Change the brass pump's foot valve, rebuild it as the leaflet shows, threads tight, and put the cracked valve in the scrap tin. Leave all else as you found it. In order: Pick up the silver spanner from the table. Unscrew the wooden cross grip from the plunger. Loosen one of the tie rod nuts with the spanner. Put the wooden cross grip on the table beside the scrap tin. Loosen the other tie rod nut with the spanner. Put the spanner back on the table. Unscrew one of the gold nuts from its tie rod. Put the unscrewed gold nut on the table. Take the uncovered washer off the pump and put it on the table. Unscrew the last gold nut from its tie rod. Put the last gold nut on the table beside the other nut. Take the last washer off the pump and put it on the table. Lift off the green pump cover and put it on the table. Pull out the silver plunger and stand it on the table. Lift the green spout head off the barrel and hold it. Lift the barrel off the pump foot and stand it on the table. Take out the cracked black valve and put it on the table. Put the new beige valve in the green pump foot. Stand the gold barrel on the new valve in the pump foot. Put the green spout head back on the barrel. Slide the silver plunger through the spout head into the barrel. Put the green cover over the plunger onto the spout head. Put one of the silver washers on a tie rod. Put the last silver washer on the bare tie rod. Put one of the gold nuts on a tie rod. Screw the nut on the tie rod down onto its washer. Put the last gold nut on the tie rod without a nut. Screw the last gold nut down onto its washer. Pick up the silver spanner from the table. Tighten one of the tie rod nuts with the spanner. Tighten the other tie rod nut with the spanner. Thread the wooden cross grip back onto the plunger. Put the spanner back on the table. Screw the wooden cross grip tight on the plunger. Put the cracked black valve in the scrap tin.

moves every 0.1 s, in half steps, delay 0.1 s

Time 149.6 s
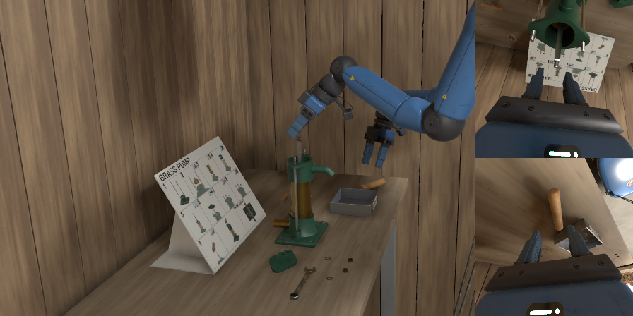C516 R608658747468593479555500417051e661584690 L532604661440577522465500406040e615583588

L500552500
L500552500
L499540498
L499524498
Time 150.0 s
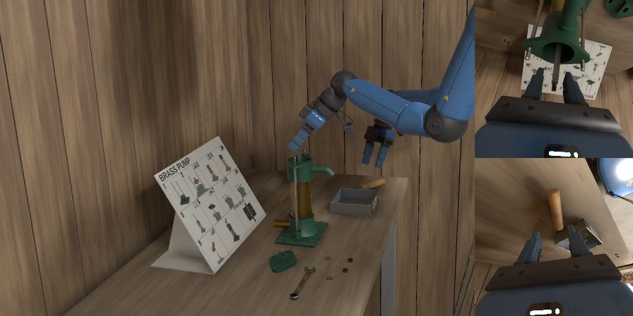C516 R608658747468593479555500417051e661584690 L532615661439577520469500405040e616584586

L502510499
hold
hold
L500500500500500500461
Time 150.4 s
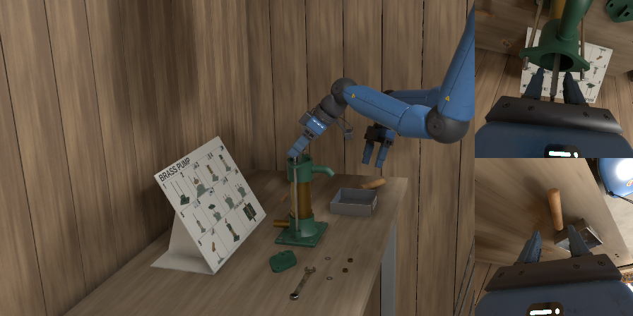C516 R608658747468593479555500417051e661584690 L532619661439577520469500405040e616584586

hold
hold
hold
hold
hold
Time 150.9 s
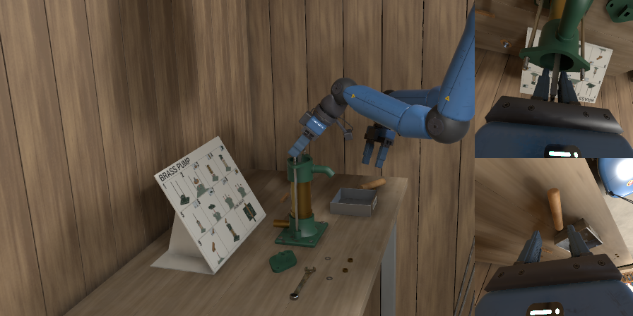C516 R608658747468593479555500417051e661584690 L532619661439577520469500405015e616584586

hold
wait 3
L502486499
L500468500
L500438500
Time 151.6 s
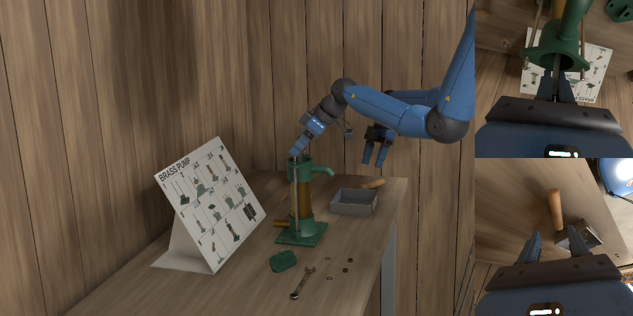C516 R608658747468593479555500417051e661584690 L533618661439577520469500405014e616584586

L500414500
L502398499
L500392500
L500394500
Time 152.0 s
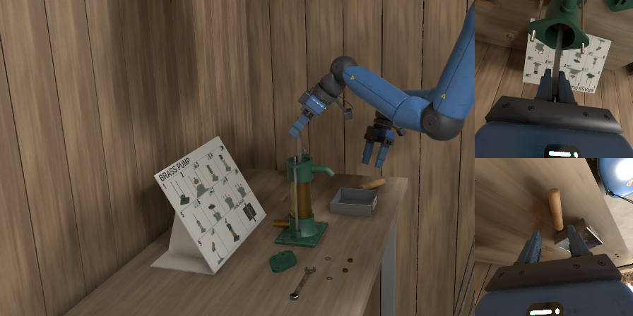C516 R608658747468593479555500417051e661584690 L533601661440577520469500405014e614583589

L500402500
L500422500
L497440497
L489452483503498503500
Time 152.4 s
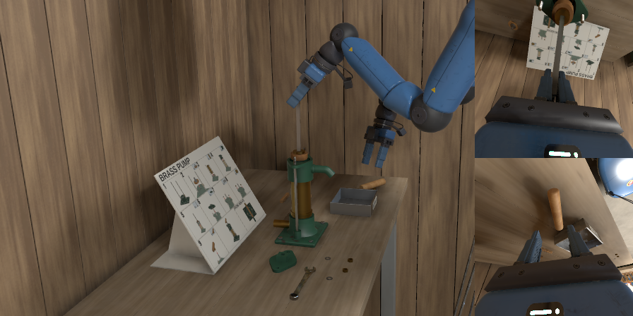C516 R608658747468593479555500417051e661584690 L533581660439577520469500405014e609579595

L478458466505496502500
L465476441504498505500
L454494424502500506500
L454520413500500504500
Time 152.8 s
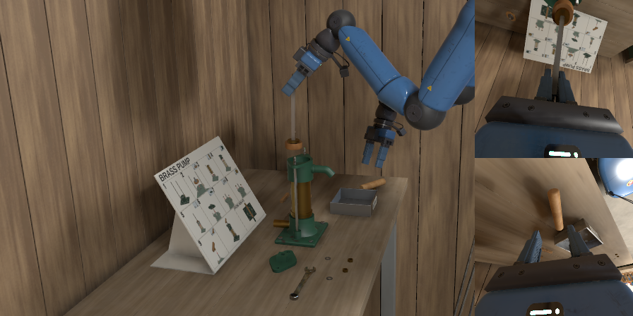C516 R608658747468592479555500417051e661584690 L528573653438575521470502405014e606578594

L459538413497500503500
L465554417497500499500
L468560420
L471566423497500497500
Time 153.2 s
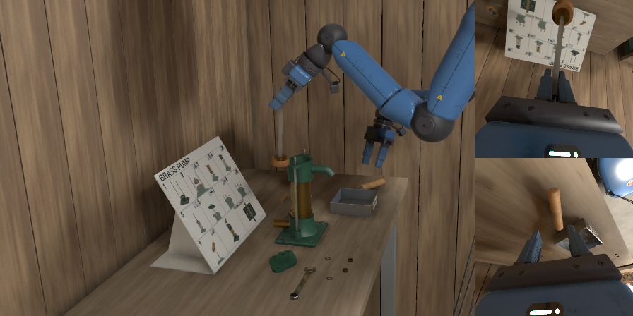C516 R608658747468593479555500417051e661584690 L518581635437574521470501405014e608583582

L473570427
L471574428499500498500
L472574429499500498500
L472576431
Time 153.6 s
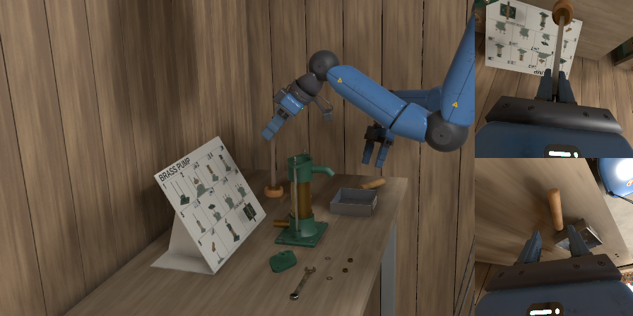C516 R608658747468592479555500417051e661584690 L511597618438576520469500405014e612586573

L473578433
L474578435499500498500
L474580440
L476578445
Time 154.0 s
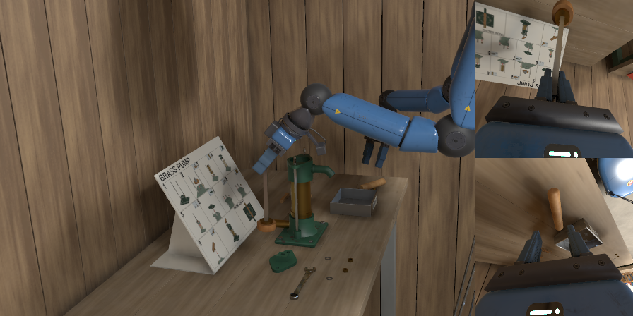C516 R608658747468593479555500417051e661584690 L505614604439576520469500405014e615587567

L481574454
L487562468
L493550483
L497546493
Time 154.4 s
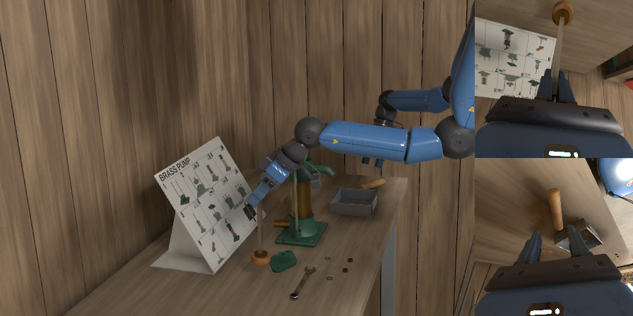C516 R608658747469593479555500417051e661584690 L500631594439576520469501405014e615588565

L501544497
L503534501
L501522502500502500526
L500510500
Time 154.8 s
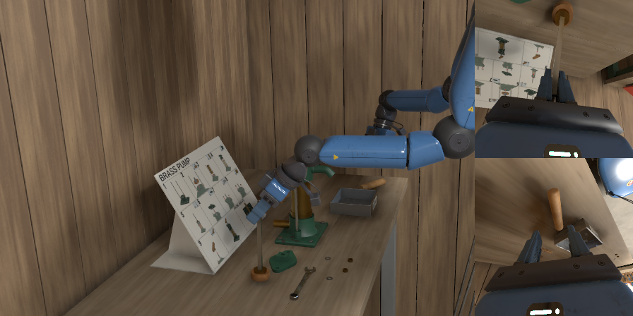C516 R608658747469593479555500417051e661584690 L500641593439576520469500405014e614587565

hold
hold
hold
hold
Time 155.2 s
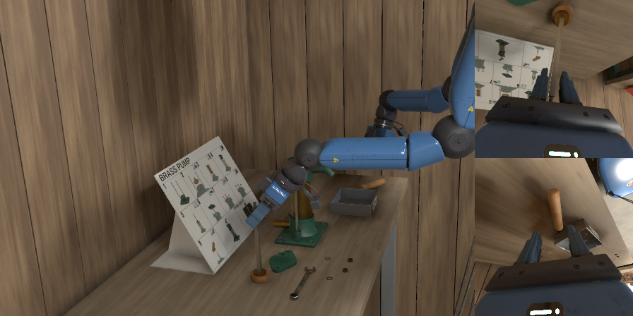C516 R608658747468592479555500417051e661584690 L500642593439576521468500405032e614587565

hold
hold
hold
L500486500
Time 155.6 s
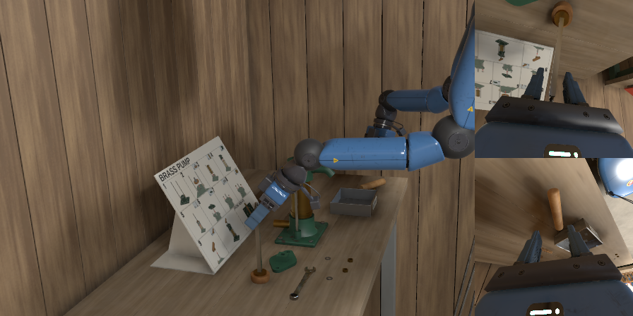C516 R608658747468593479555500417051e661584690 L500642593439576521468500405040e614587565

L500472500
L500458500
L500452500500500500487
L498460501497502499500
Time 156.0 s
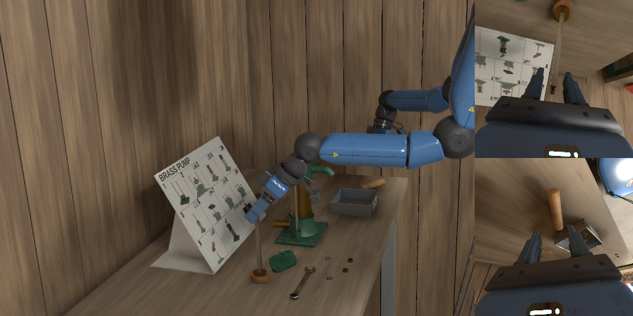C516 R608658747468593479555500417051e661584690 L500637593439576521468500405040e614587565

L497472503494504500500
L492478507492508501500
L491478510489512500500
L493480516487514499500
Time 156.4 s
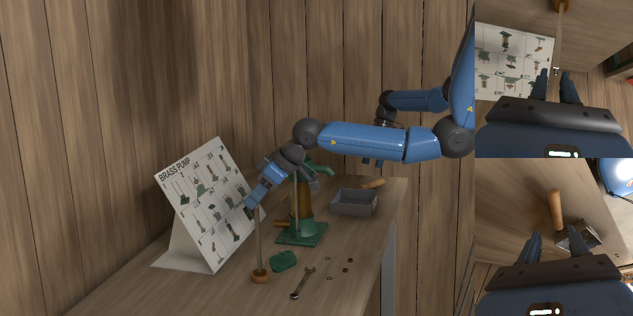C516 R608658747468592479555500417051e661584690 L499629594439577520465496406027e613587565

L498484522484516498500
L505484528483520496500
L510482537481524495500
L519480553475530493500
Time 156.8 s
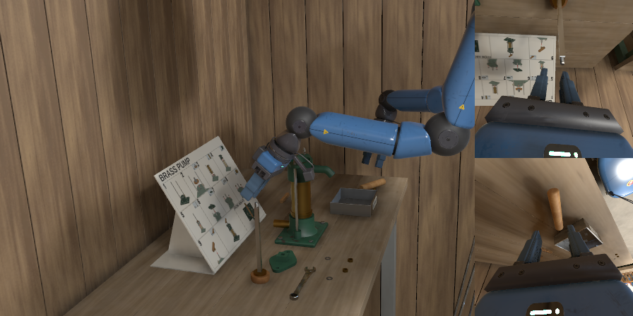C516 R608658747469593479555500417051e661584690 L499626598443580518454487412027e609586567

L528480569470538489500
L536480585468546485500
L539480592467550483500
L543480595469552482500
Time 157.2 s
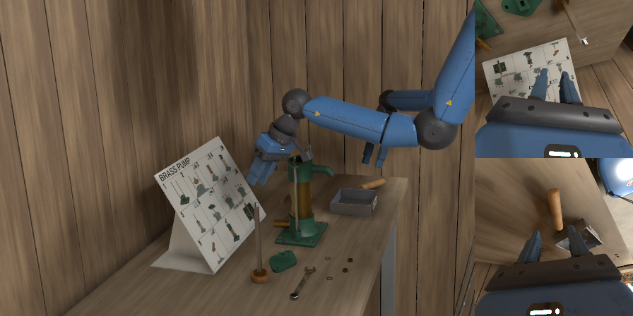C516 R608658747468593479555500417051e661584690 L505621613454588514430475433027e604583574

L544478594471554481500
L544478594475556480500
L544478592476556477500
L542480589480554478500
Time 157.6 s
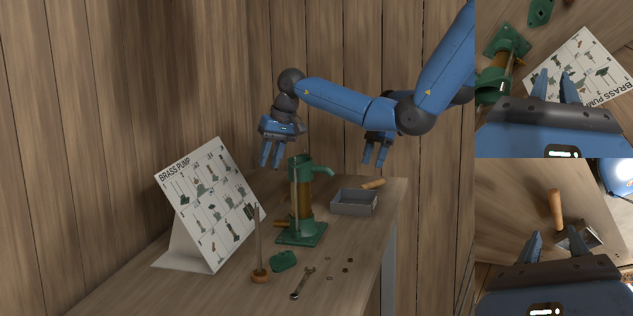C516 R608658747469593479555500417051e661584690 L514617634472596509407475474027e596577586

L541482585485552480500
L537488571488544481500
L534492558491536484500
L529498546495530487500
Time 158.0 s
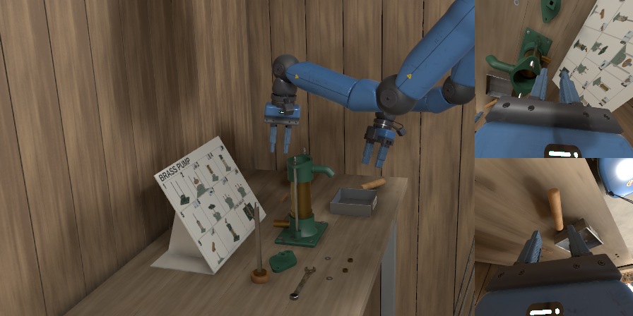C516 R608658747469593479555500417051e661584690 L523613652490599503402489514027e590567599

L524504538496526489500
L520508529497520493500
L514510518498512494500
L507514512500508496500
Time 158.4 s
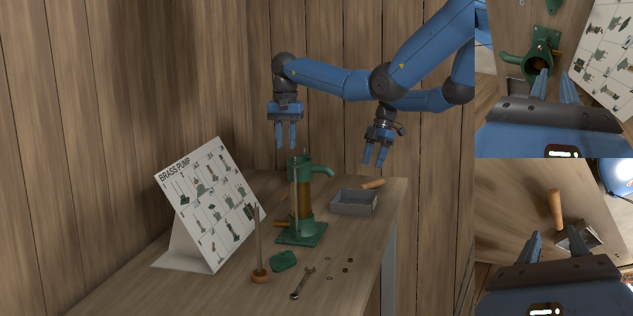C516 R608658747468593479555500417051e661584690 L528614660498600500406498533027e588562606

L503516507501504497500
L503520501
L502520499
L499514498
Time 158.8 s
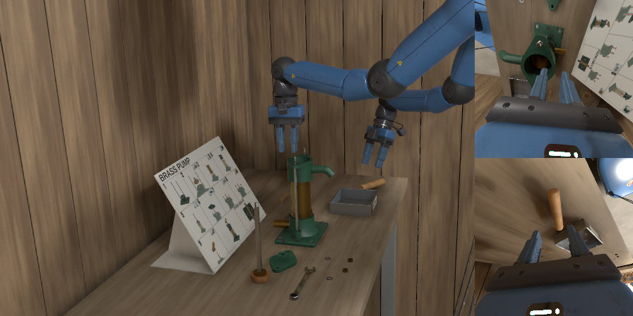C516 R608658747468593479555500417051e661584690 L529618662500600500407500537027e587560607

hold
L500498500
hold
hold
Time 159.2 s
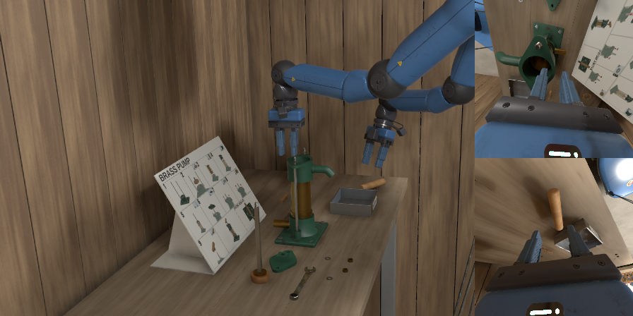C516 R608658747468593479555500417051e661584690 L529620662500600500407500537027e587560607

hold
L502508499
L503518501498502501500
L503530501
L503538501
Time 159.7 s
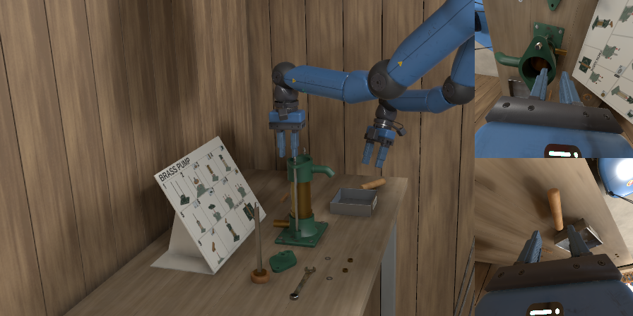C516 R608658747468593479555500417051e661584690 L530622662500600500407500537027e587560607

L502544499
L500544500
L500532500
L500518500
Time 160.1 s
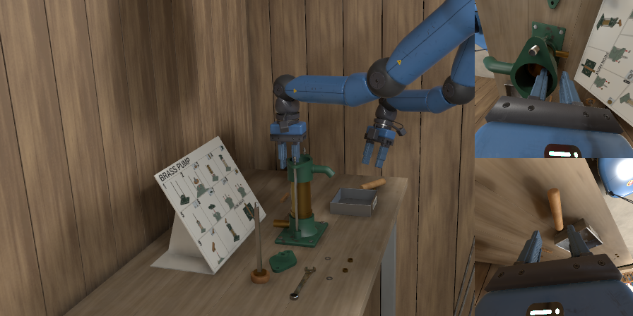C516 R608658747468593479555500417051e661584690 L530631662500600499407501537027e587559608

L500508500
hold
hold
L501500497500500500473
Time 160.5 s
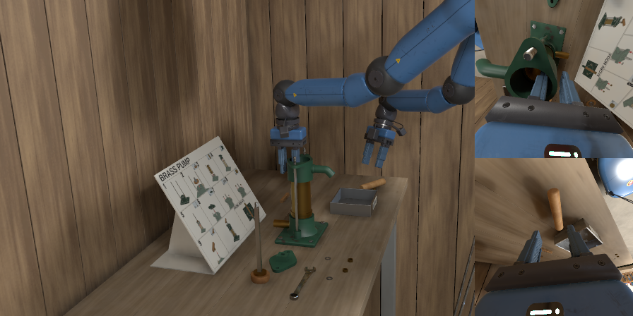C516 R608658747468593479555500417051e661584690 L530634663500600499407500537027e586558608

hold
hold
hold
hold
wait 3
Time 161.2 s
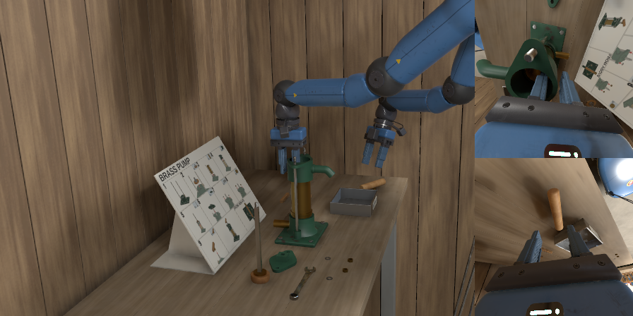C516 R608658747468593479555500417051e661584690 L530634662500600499407500537027e586559608

hold
hold
hold
hold
R492496490502500499531 L500486500
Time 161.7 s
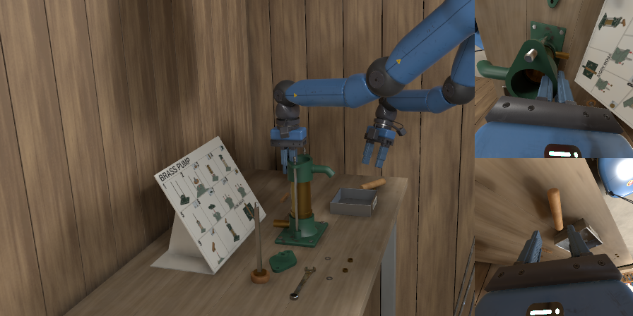C516 R608658747468593479555500417051e661584690 L530634662500600500407500538011e586559608

R482490477504496499500 L500470500
R468482457506492498500 L501444502
R454474439507490497500 L501422502
R445470427509486494500 L500414500
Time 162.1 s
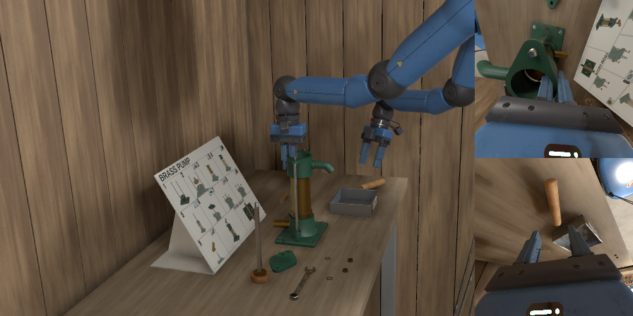C516 R603656742470593480558501418061e661585686 L530629662499600499407499538011e588561607

R442470424509484494500 L502414499
R439468423509486494500 L499430498
R436468422509486496500 L498448494
R438468421509484494500 L487464473
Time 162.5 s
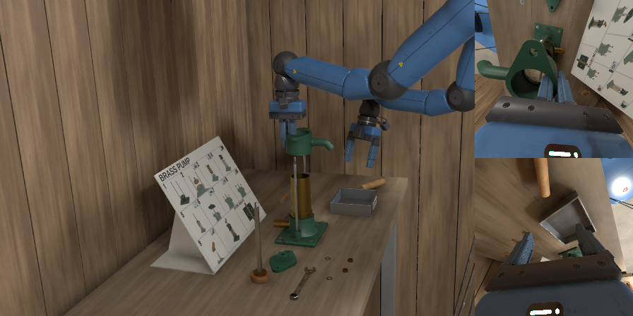C516 R590649726476596484566504425082e660587678 L530612662499600500407499538011e588561607

R440468421507484495500 L475472450
R438466421507484495500 L464482426
R437466420509484494500 L455490410
R438466421509484494500 L452498403
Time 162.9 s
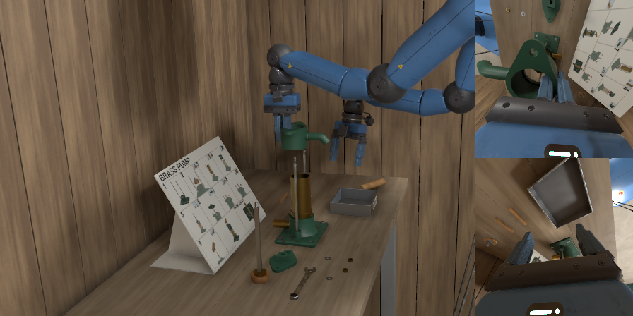C516 R577643709482598488575505434082e655587673 L524607653499600500407499538011e586563602

R438466421506486493500 L453502405
R439468423506486493500 L454502406
R439468423506484493500 L454500406
R439466423506484493500 L454500406
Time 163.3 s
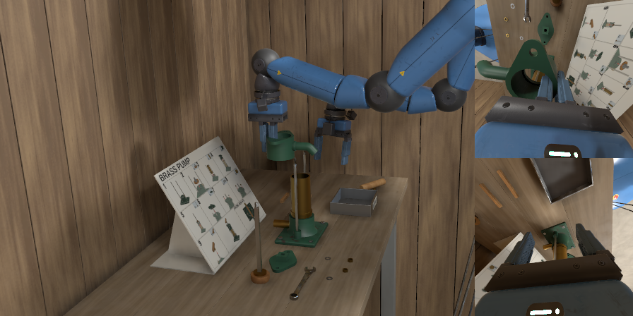C516 R562636691489599493582505443082e645584671 L513609631499600500407499538011e582565592

R438466421506484493500 L455500408
R440468421506484493500 L460500417
R441470422506484493500 L465498430
R446476431506486493500 L478496451
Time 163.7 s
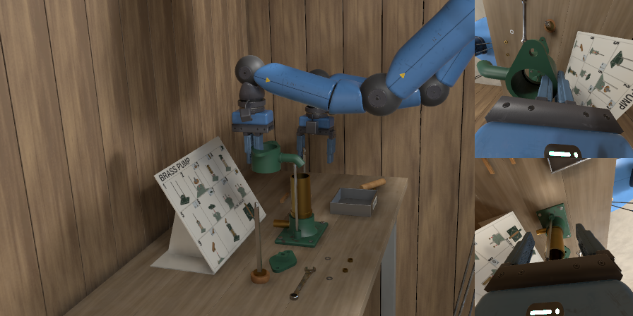C516 R549629674495600497589503454082e631578666 L503610612499600500407499538011e577565583

R455486441504488494500 L489494472
R469504461501492497500 L498494490
R485516480500496500500
R497522493500498500500
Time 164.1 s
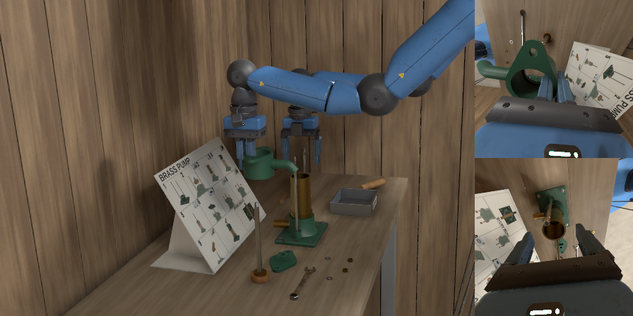C516 R538627661500600500593500462082e619570661 L499611604499600500407499537011e575564580

R502520499
R503514501
L502492499499500496500
hold
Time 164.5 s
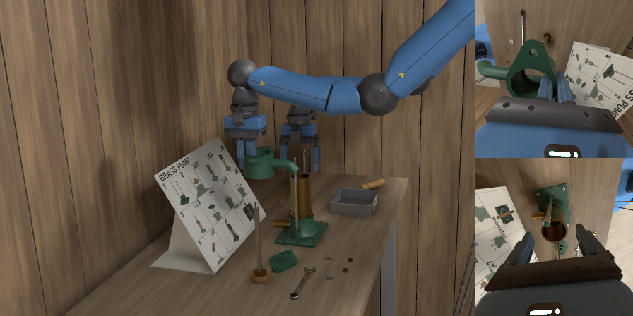C516 R538631660500600500593500463082e618569660 L499611605499600500407499537011e575564580

hold
hold
hold
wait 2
R504496499 L506492500
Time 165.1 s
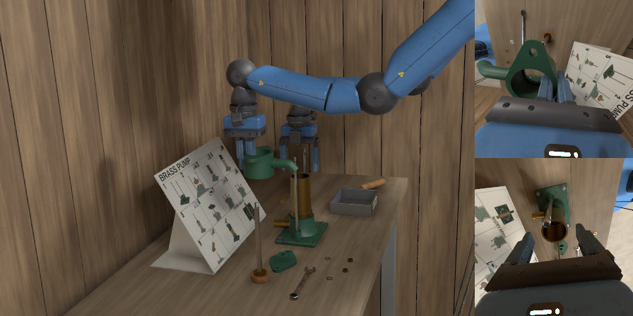C516 R537631660500600500593500463082e618569661 L499610605500600500407500537011e575564580

hold
hold
hold
R503508501
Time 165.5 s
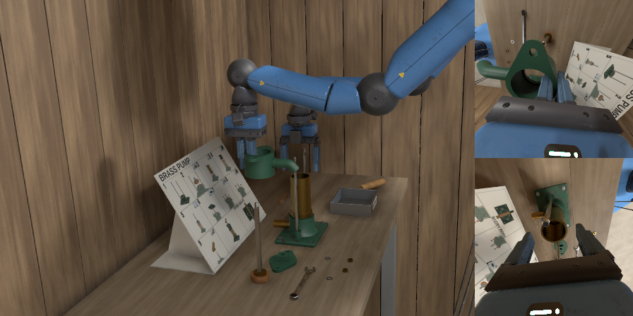C516 R538631660500600500593500463082e618569660 L500610605500600500407500537011e575564580

R503522501
R503534501
R502540499
R502534499
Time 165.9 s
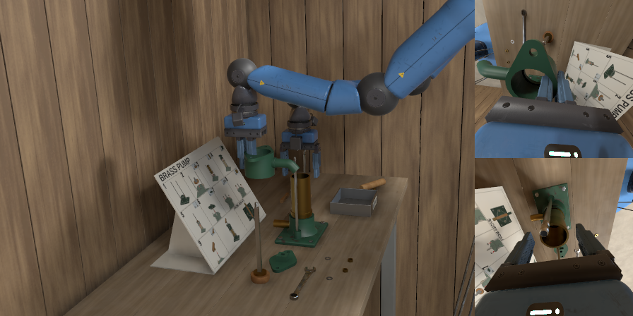C516 R538637660500600500593500463082e618569661 L500610605500600500407500537011e575564580

R502522499
R502510499
hold
hold
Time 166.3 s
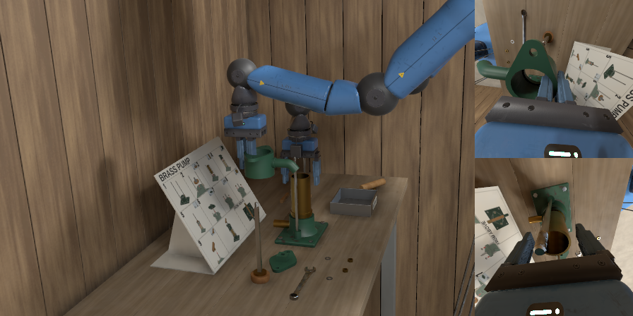C516 R538641660500600500593500463082e617568660 L500610605500600500407500537011e575564580

R503498501500500500460
R503498501500500500460
R503498501500500500460
hold
R502498499500500500460
R502498499500500500460
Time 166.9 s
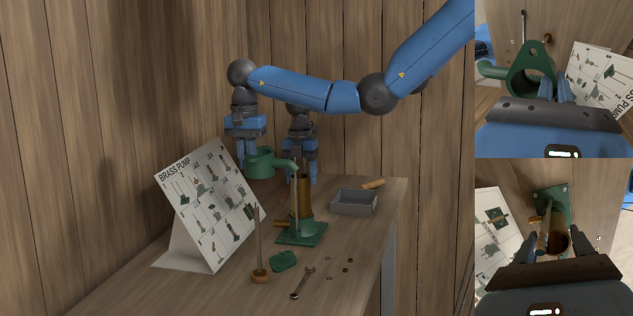C516 R538641660500600500593500463057e617568661 L500610605500600500407500537011e575564580

R504498499500500500490
R504498499500500500490
R502498499500498500490
hold
hold
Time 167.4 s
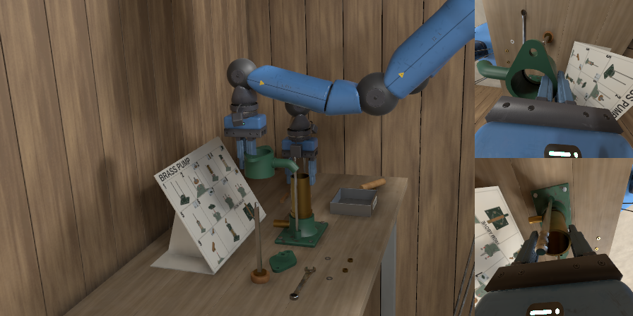C516 R538641660500600500593500464057e617568660 L500610605500600500407500537011e575564580

hold
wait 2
R504486499
R504470499
R502450499
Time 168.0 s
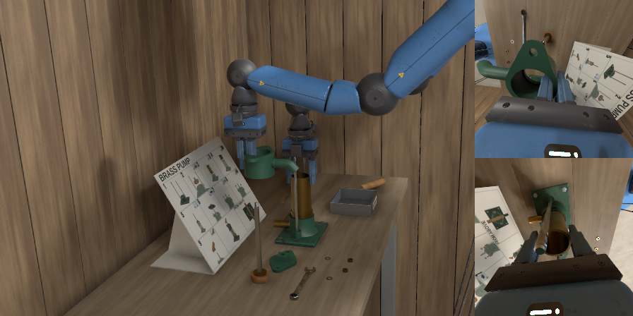C516 R538640660500600500593500464057e617569660 L499611605500600500407500537011e575564580

R506442498
R522448491
R539466484
R553482481
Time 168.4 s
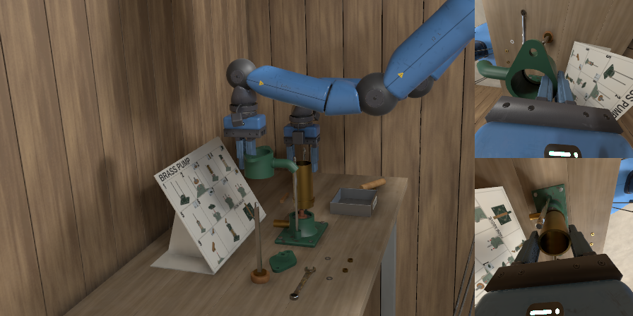C516 R541631659500600500593500464057e620571660 L499610605500600500407500537011e575564580

R558490479
R556494484
R552498496
R559512519
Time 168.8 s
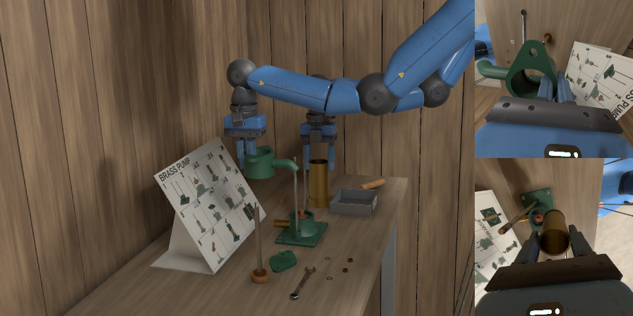C516 R552630656500600500593500464057e631578659 L499610605500600500407500537011e575564580

R571524538
R578532550
R581536556
R579540557
